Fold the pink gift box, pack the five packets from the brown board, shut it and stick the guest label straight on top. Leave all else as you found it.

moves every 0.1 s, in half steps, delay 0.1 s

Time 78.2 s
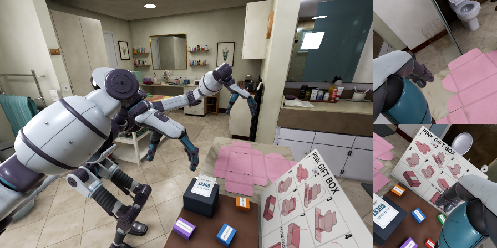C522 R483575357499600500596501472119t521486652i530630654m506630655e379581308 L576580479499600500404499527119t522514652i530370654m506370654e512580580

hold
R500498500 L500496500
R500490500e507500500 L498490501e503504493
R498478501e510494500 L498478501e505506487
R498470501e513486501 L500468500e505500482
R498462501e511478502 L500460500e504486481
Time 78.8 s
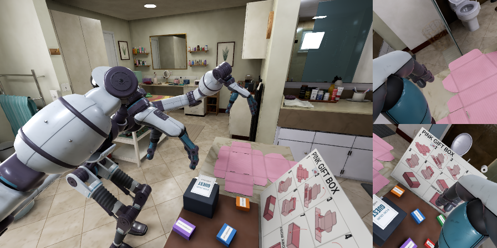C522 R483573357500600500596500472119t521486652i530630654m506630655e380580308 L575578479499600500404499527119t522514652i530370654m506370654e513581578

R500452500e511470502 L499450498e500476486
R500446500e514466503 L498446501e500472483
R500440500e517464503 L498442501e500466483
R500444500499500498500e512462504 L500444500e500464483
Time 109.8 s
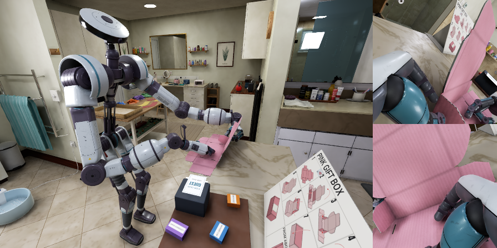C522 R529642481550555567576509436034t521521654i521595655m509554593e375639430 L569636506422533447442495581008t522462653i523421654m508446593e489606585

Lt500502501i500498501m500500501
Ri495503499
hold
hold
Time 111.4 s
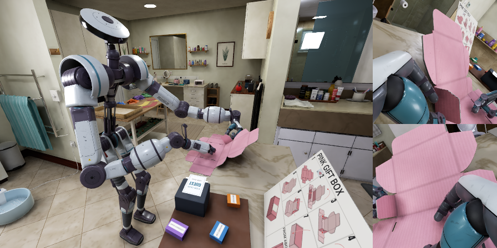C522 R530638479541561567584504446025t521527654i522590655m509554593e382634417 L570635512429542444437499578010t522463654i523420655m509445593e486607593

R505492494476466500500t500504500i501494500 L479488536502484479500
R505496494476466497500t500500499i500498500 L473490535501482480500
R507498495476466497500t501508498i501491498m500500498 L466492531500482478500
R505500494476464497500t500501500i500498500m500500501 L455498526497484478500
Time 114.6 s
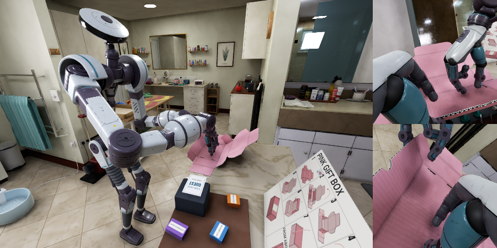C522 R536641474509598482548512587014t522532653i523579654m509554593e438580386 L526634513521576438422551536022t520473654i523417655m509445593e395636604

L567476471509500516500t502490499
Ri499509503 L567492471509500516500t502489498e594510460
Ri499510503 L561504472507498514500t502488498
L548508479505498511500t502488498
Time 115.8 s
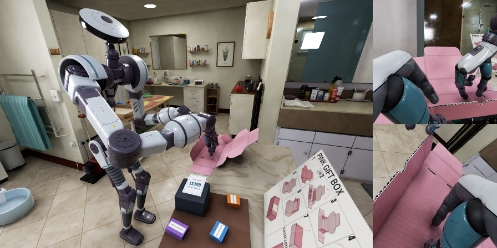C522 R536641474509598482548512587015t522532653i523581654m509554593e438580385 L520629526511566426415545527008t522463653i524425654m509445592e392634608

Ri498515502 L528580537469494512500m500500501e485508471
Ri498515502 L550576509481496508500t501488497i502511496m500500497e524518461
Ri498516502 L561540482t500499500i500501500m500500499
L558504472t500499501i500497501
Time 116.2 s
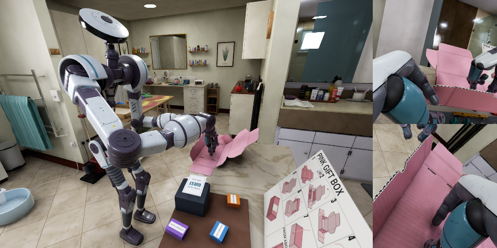C522 R536641474509598482547512587015t522532653i523581654m509554593e438580385 L527642531510552415411543516000t522458652i525430653m509445591e390636603

Ri498517502 L552480462t500497500i500502500m500500499
L539482454t501485496i502514495m500500496
Ri498518502 L519490446t500501500i499496501m500500501
L498498438i498488503
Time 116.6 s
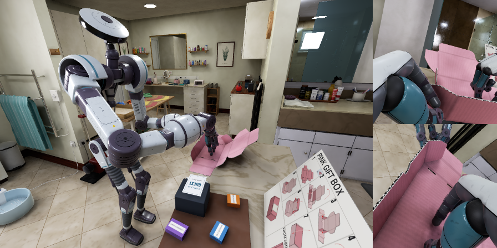C522 R536641474508598482547512587015t522532653i523581654m509554593e438580385 L534639524510552415411542516000t522452651i526435651m509445590e397637601

L482504435i498485504
Ri498519502 L475502435t500503501i499490502
L472502434i499495501e484502494
Ri498520502 L477502445498500501500i500499500e492496510
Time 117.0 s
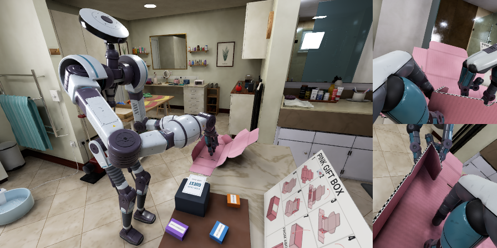C522 R536641473508598482547512587016t522532653i523583654m509554593e438580385 L529639510510552415411542516010t521462653i523417656m509446592e396639596

Ri498519502 L499504491i500502500
L520504532t501497500i500503500
Ri497521503 L536502560i500504499
L541496567t500495499i500505499
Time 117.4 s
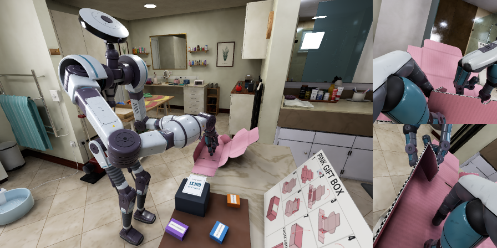C522 R536641473509598482548512587016t522532653i523582654m509554593e438580385 L530639512510552415411542516012t522464654i523419656m509446593e397638600

L535496568t500493499i501504499
L526498570t500495498i500501499
L527502586496508505500t499502499i499496499
L532502602492516510500t499509500i499492500e543480548
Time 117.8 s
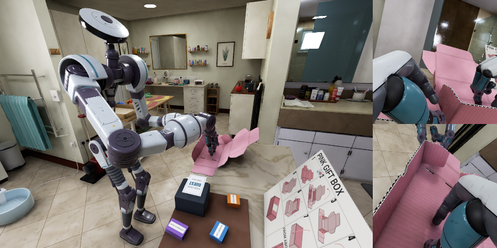C522 R536641473509598482548512587016t522532653i523584655m509554593e438580385 L535638525509552415411542516005t522459653i523423655m509445593e400635607

L542508614489518512500t499509500i499493500
Ri498518501 L547518614491518511500
Ri498518501 L550526609492516510500
L549530600494512509500
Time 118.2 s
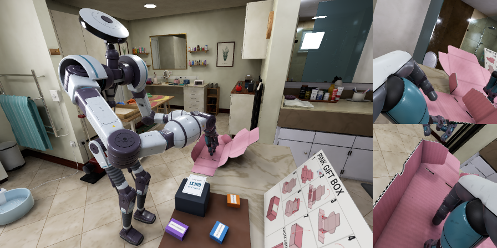C522 R536641473509598482548512587017t522532653i522584656m509554593e438580385 L542640547495546411410537524018t521469653i523416654m509445593e410631616

Ri498518501 L534522564
L515510526499502503500
Ri498518501
hold
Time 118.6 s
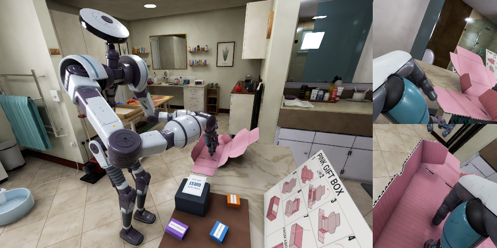C522 R536641473509598482548512587017t522532653i523584655m509554593e438580385 L546643558490544411410535527018t521469653i523415654m509445593e418629619

hold
R499528503 L501540494500498500500
R499530503 L496572488500494500500
L489576474
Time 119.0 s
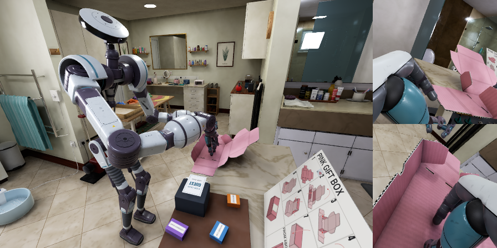C522 R536641473509598482548512587017t522532653i523584654m509554593e438580385 L546647557491544411410535526018t521469653i523415654m509445593e418629618

Ri498517502 L488542465500496500500
L489504459502500499500
L492476464503506493500
L500450476506514484500
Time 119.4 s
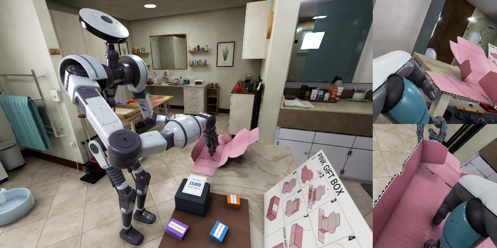C522 R536641473509598482548512587016t522532653i523584654m509554593e438580385 L543653550493544411410535525018t521469653i523415654m509445593e414633612

L506438484506522477500
L511440485506526474500i500499500
L514452481507528471500
L513464477508528473500
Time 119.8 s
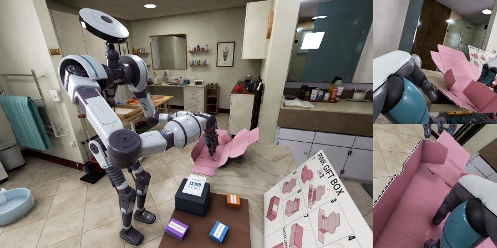C522 R536641473509598482548512587016t522532653i523584654m509554593e438580385 L544641547488550414421548539018t521469653i523415654m509445593e420631614

L512468475508528473500i500499501
L510472472508528473500
Ri498517503 L508476470507528471500
L509478467507528471500
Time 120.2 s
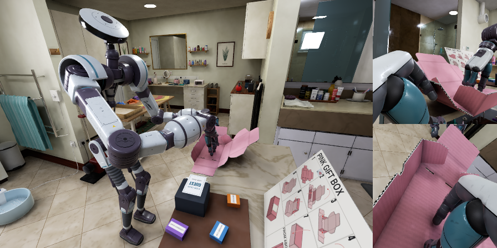C522 R536641473509598482548512587016t522532653i523584654m509554593e438580385 L545635542483557420441559555019t521469653i523414655m509445593e431629613

L509482467508528473500
L507486464508528473500
L508490463508528473500i499499499
Ri498518501 L507492461508526473500
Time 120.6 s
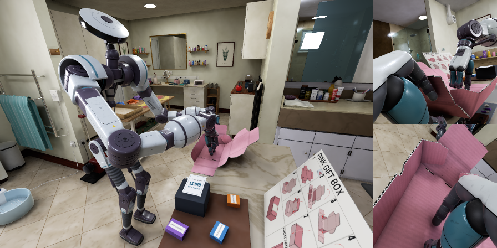C522 R536641473509598482548512587016t522532653i523583656m509554593e438580385 L545631535480565426466566567019t521469653i523415655m509445593e442627612

L509494460508526473500
L506498459508528473500
L509498460508528473500
L509502460508528473500
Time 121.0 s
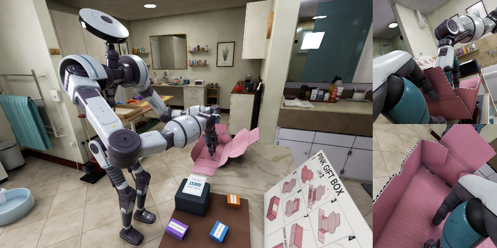C522 R536641473509598482548512587016t522532653i523583655m509554593e438580385 L546630528481572433492566574018t521469653i523415654m509445593e452624608

L509504460508526473500
L511508456507526471500i499499501
Ri498518501 L515512451508526473500
L516516445507522478500
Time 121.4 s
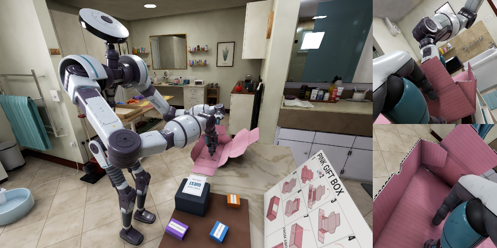C522 R536641473509598482548512587016t522532653i523583655m509554593e438580385 L548631519485579441522561576018t521469653i523415655m509445593e463621602

L514514449505514487500
Ri498518502 L513476484504506492500i499497500
L515432526505502497500
L521406563511498495500i499494501
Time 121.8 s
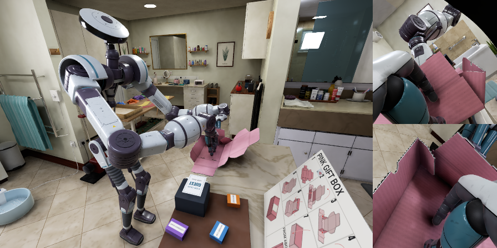C522 R536641473509598482548512587016t522532653i523583654m509554593e438580385 L550629514487582444532557576018t521469653i523417655m509445593e468619598

R497522499 L522416577519498492500
R496488491499500506500 L523426572524496489500
R494452477505502507500 L520432550527496486500i500501499
R494444463515512507500i500507501 L502452492531496486500i500502499
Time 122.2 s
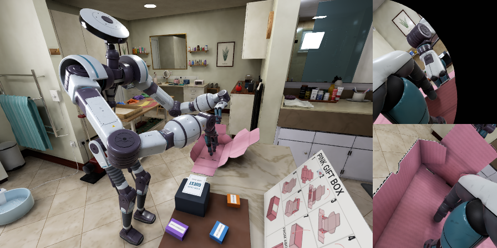C522 R535639472507598482547512587023t522532653i521597656m509554593e438580384 L554613528493589455533544583020t521469653i522413655m509445593e473611609

R490460454522522507500i501488499 L481472433535496483500
R482490449526530509500i502484499 L465508393537496484500
R484494448527532508500i501487498e441510463 L467526385536496482500
R485494450530532508500 L471552394531496486500
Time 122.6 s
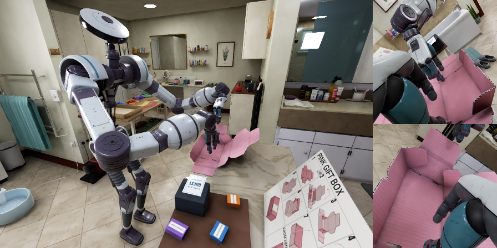C522 R533631463501600498562501578017t522532653i523586655m509554593e428579376 L551610514507598482535515593019t521469653i522415655m509445593e481605608

R486496451530532508500 L473574404527496486500i500501500
R484498453527532508500 L478590415524496489500t500499500i500502500
R483494454527530508500 L479596424523498487500t501491498i501509498m500500498
R480496453529530507500 L485606447519498489500t500498500i500501500m500501500
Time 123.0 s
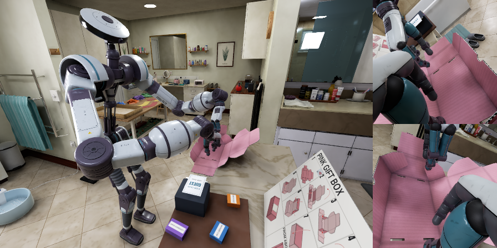C522 R530629454497598518578491562016t522533653i523584655m509554593e415581370 L547625497515599500533495594015t521467652i523418654m509445592e483608598

R478500454529530507500 L490610471516498491500t501495499i501505499m500500499
R476504458529532507500 L496596491509498496500t500504501i500497501m500500501
R477506463527530508500 L499572498t500499500i500502500
R473508465529530507500 L499542503t499503501i499497501
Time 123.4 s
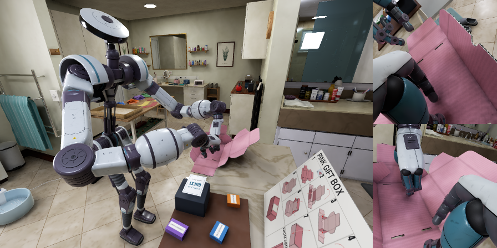C522 R526628447498594535588485544016t522533653i523584655m509554593e405583366 L546641493519598508531486594012t522465652i524421653m509446592e480611595

R472512466529530507500e430508480 Lt500502501i499494502
R472516466530530508500 Li499492502
R473512468529530507500 Li498491502
R472510470529530507500 Li498489503
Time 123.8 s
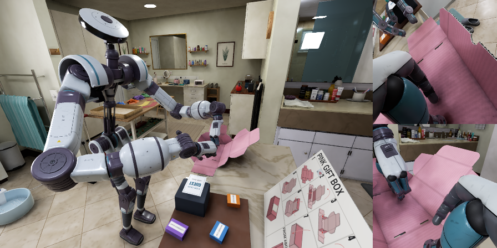C522 R519629440504584555597483519016t522533653i523584655m509554593e388585362 L546641493519598506531488594013t521467653i524423653m509446593e479612595

R469512476529530507500 Li498488503
R468512481529530507500 Li498487504
R464516486529530507500 L501532504i498486503
R461516496529530507500 Li498485503
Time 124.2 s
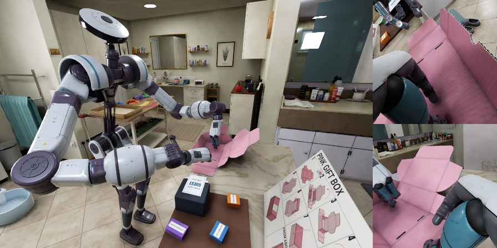C522 R513631437512573567599486498016t522533653i523584655m509554593e378586360 L546641493519598506531488594013t521467653i524422654m509446593e479612595

R459520504526528506500 Li498484503
R473512507518518505500 Li497483503
R492506503508508502500 Li497482503
Li497481503
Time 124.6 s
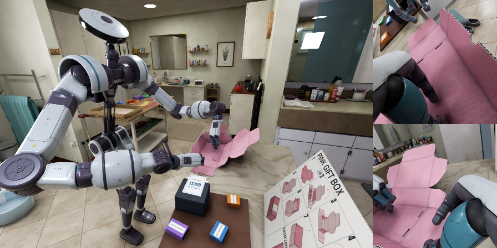C522 R506633438521563575598491481016t522533653i523584655m509554593e365587361 L546641493519598506531488594014t521467653i523422654m509446593e479612595

Li497480503
Li497479503
Li497478503
Li497478503
R508504497 Li497477503
L500534500i497476502
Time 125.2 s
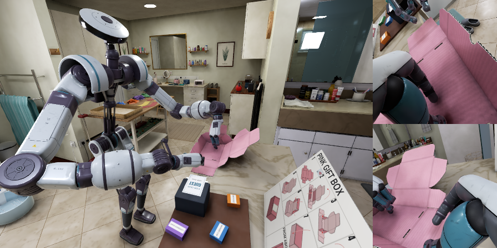C522 R506633438521563575598491480016t522533653i523584655m509554593e365588361 L546641494519598506531488594014t521467653i523420654m509446593e479612596

Li497476502
Li497475502
hold
Li497474502
R492514503507506503500
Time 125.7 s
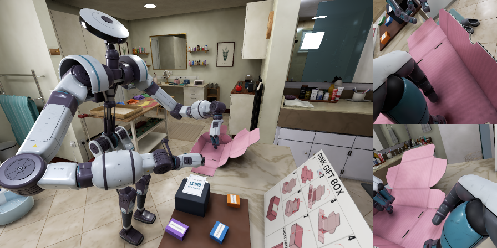C522 R507633438521563575598491480016t522533653i523584655m509554593e365588361 L546641494519598506531488594015t521467653i523420654m509446593e479612596

R472532509518516505500 Li497473502
R460548523523524506500
R463548535525526505500 Li497472501
R484536550519520504500
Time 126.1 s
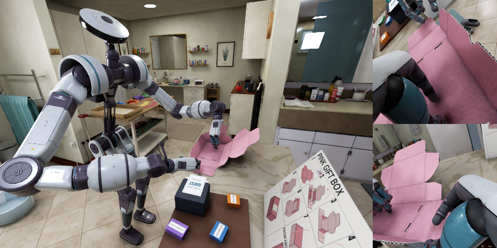C522 R501639441528555579595496469016t522533653i523584655m509554593e358592364 L546641494519598506531488594015t521467653i523419654m509446593e479612596

R510520564509510503500 Li497471501
R535498561
R550486541
R556478515
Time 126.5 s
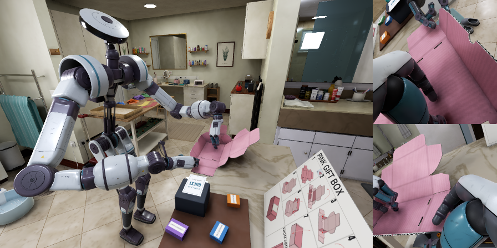C522 R503641453532550580593500463016t522533653i523584655m509554593e354608377 L546641494519598506531488594016t521467653i523417654m509446593e479612596

R559474501 Li497472502
R558476504
R559480518t500501500
R549492536
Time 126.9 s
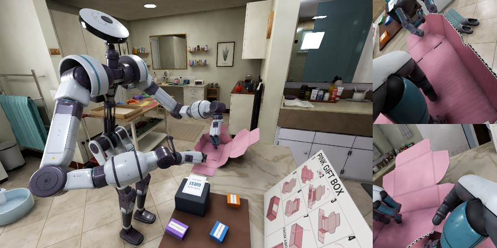C522 R514635455532550580593500463017t521532653i523584655m509554593e364612380 L546641494519598506531488594016t521467653i523418654m509446593e479612596

R540500550t501502500
R526506545
Rt502501500
R501502494t502500500 Li497472502
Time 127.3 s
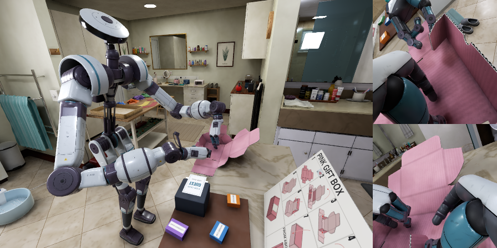C522 R520635463532550580593500463015t521534653i523584655m509554593e372618388 L546641494519598506531488594016t521467653i523417654m509446593e479612596

R491500470e486480476 Li497473502
R484498455e477470463
R480498450t500499500e472466459
R489502437502500506500e483456451
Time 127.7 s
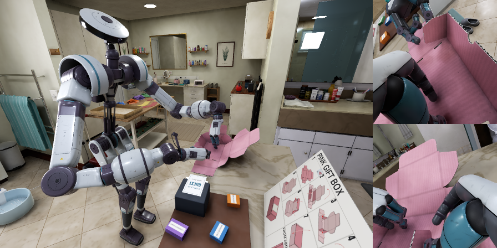C522 R518634458532551580593500463015t522534653i523584655m509554593e370615385 L546641494519598506531488594015t521467653i523418654m509446593e479612596

R509506411505500514500t499499500e508434434
R539508395505500525500e541428433
R564514400508498536500e575440453
R583516423508496540500e601462481
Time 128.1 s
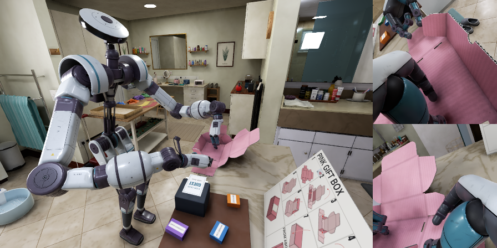C522 R520634441527552581592511462016t521533653i523584655m509554593e371604374 L546641494520598506531488594016t521467653i523418654m509446593e479612596

R593520445508498543500
R588524483504498538500
R571528526503498529500
R542518551501500519500
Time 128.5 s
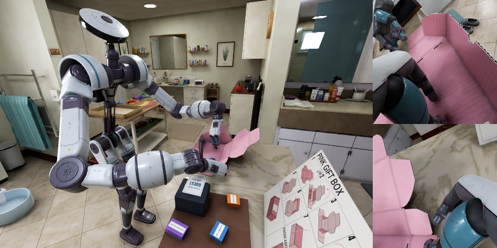C522 R537639435510551585586539467016t521533653i523584655m509554593e397600375 L546641494519598506531488594015t521467653i523418654m509446593e479611596

R510494549 Li497472502
R486470536
R474466533 Li497472502
R478470539 Li497471501
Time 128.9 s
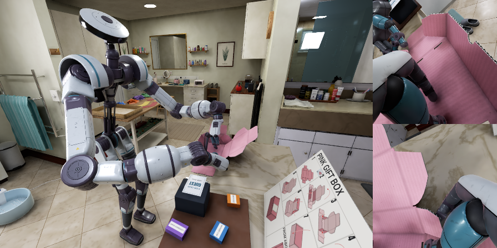C522 R536635443509552585584542465016t521533653i523585655m509554593e399600376 L546641494519598506532488594015t521467653i523418655m509446593e479611596

R491478547i500498500
R503488554e516504509
R517498556i500497500e529508517
R521504544 Li497470501
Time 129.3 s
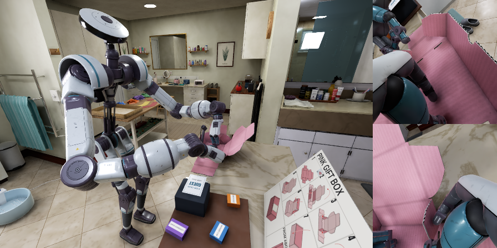C522 R535631452509552585584542465016t521533653i523584655m509554593e399600376 L546641494519598506531488594015t521467653i523418655m509446593e479612596

R514508524i500498500
R503504493 Li497470501
R493500468 Li497470501
R489498452i500501500 Li497470501
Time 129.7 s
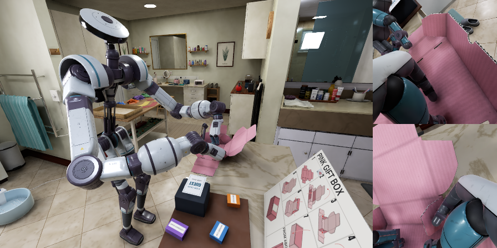C522 R536631456509552585584542465015t521533653i523581655m509554593e402601378 L546641494519598506531488594016t521467653i523417655m509446593e479612596

R490502446
R484502438498498494500i500502500 Li497469501
R468498422495498482500
R453498421491496472500
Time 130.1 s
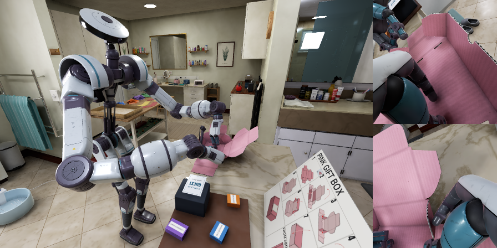C522 R533630445510553584585539466016t521533653i523583655m509554593e397599374 L546641494519598506532488594016t521467653i523417655m509446593e479612596

R450502438486492469500
R452506458483488468500e426480471
R456510467480486468500
R456512467480486468500
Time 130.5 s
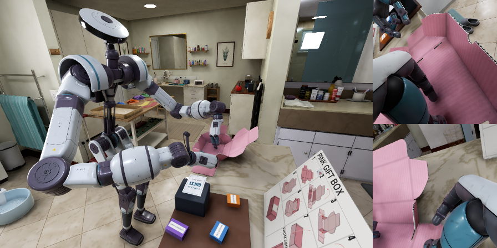C522 R521630433518560578594513469016t521533653i523583655m509554593e377594366 L546641494519598506531488594016t521467653i523417655m509446593e479612596

R454510469481486469500
R465508473486490476500
R483508485494494487500
hold
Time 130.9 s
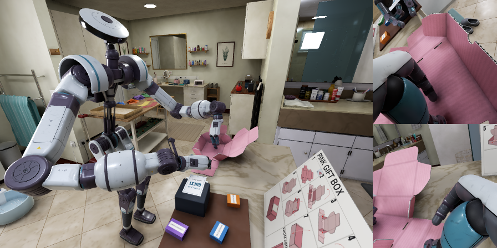C522 R514631428523565573597493475016t521533653i523583655m509554593e368591363 L546641494519598506531488594016t521467653i523417655m509446593e479612596

R506506498
hold
hold
hold
Li497468501
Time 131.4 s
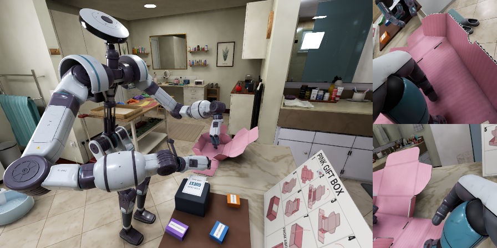C522 R514631428523564573597493476016t521533653i523583655m509554593e367591363 L546641494519598506531488594016t521467653i523417655m509446593e479612596

R505506497
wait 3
Rt500497500i499505500
Rt500480503i500518500m499504512
Rt497455498i499545493m497534540
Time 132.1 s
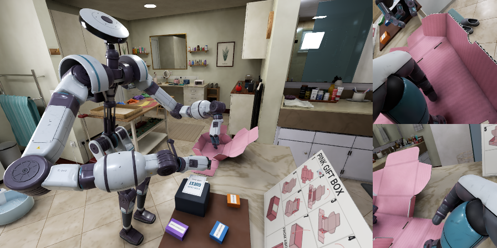C522 R514631428523564573597493476020t521531653i523586655m509554594e367591363 L546641494519598506531488594016t521467653i523417655m509446593e479612596

Rt498438484i502563480m496572542
Rt500448479i503549480m497593522
Rt501468479i507526486m500566500
Rt502487489i506512492
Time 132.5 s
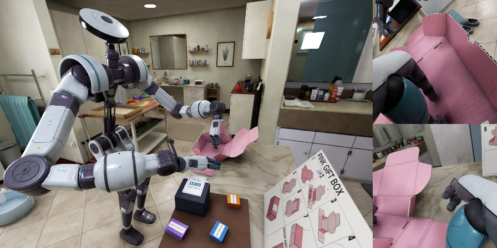C522 R514631428523564573597493476119t520464639i525651637m504639639e367591363 L546641494519598506531488594016t521467653i523417655m509446593e479612596

Ri504507495m501513494 Li497467501
Rt501498498
Rt500499498
R513508498498496501500t500507507i500496504m500497504 Li497468500
